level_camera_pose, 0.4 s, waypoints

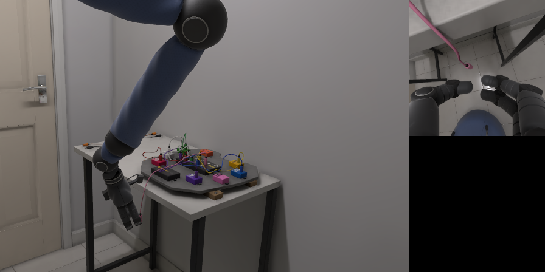R -210 613 1105, 23 92 32, 44 20 -88, 14, tips 0 -19 158, 15 17 160, -15 18 160. Base. Camera 1335, 2 27 96, 100 -6 0
R447653526523592532544520412014t500500500i500500500m500500500 B500500500

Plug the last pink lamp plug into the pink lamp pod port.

R452658537528592527545513411014
